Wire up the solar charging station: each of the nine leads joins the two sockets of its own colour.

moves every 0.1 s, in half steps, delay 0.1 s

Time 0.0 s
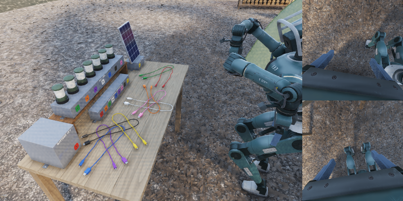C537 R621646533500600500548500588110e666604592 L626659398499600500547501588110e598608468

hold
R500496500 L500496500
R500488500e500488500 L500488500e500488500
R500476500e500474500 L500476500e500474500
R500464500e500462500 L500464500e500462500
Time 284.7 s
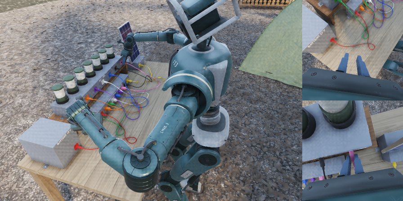C537 R443668602466593513532499595012e533610573 L435647402493588547599501514025e492603324

R499500502500500500513
R500500500
hold
hold
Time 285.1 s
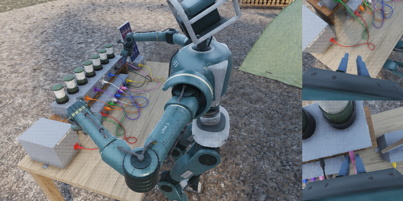C537 R443668602466593513532499595025e533610573 L435647402493588547599500514025e492603324

R502500501
hold
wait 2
R504494500
R510484498e515486506
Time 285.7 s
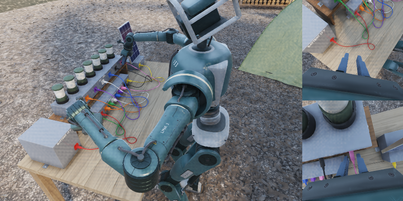C537 R443668602466593513532499595025e534610574 L435647402493588547599500514025e492603324

R518466491500498500500
R528454481499494502500
R542450463501482503500
R552454443501466503500
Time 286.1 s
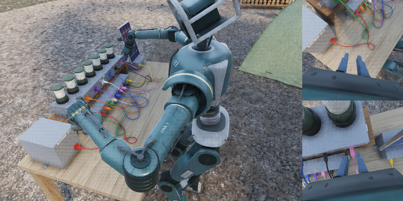C537 R448660599465593512529499596025e542606577 L435647402493588547599500514025e492602324

R559462420500450504500
R563470404499438506500
R567478395499432506500
R567480391498428508500
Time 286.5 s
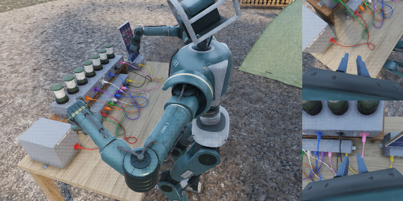C537 R460653582459591498493499600025e559604580 L435647402493588547599500514025e492602324

R568480389496428507500
R569480392495430504500
R565482401495436504500
R555486414495444504500
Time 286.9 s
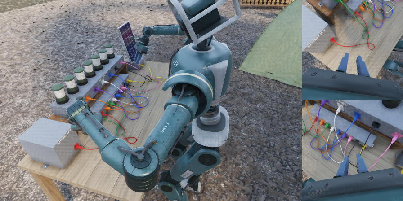C537 R474649560462589477447499585025e571603579 L435647402493588547599500514025e492602324

R538490439496460503500
R523494464497476501500
R510496485498488499500
hold
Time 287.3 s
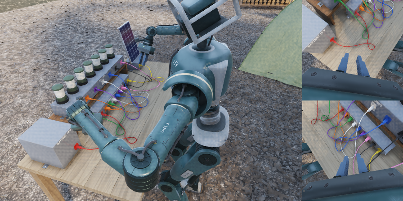C537 R481647549467588466427499569025e573603579 L435647402493588547599500514025e492602324

hold
hold
hold
hold
